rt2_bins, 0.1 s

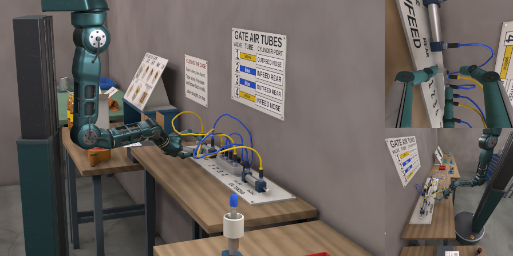R 452 232 76, 90 38 -22, 39 -46 80, 52, tips 0 -34 153, 30 17 152, -29 17 152. Base. Camera 398 -2044 697, 1 97 -23, 100 -1 -1

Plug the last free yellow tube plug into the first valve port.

0 113 131 128 125 141 130 167 128 128 128 128 128 128 128 128 128 128 128 128
